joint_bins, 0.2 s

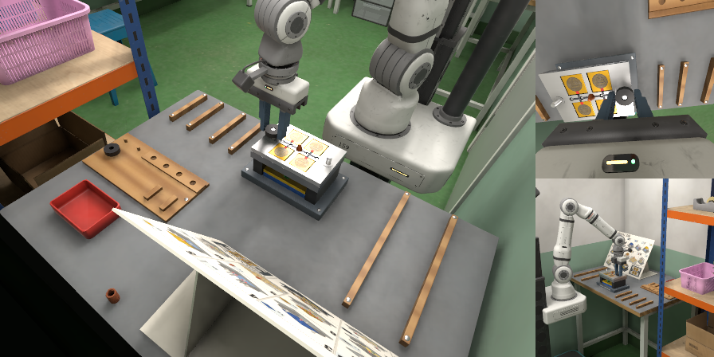R joints 21 4 129 0 47 161, 396 -131 112, 0 0 -100, -4 -100 0, 33. Torso joints 393. Camera 850 153 545, -57 -36 -74, -58 81 6

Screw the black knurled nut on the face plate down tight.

128 128 128 128 128 63 112 128
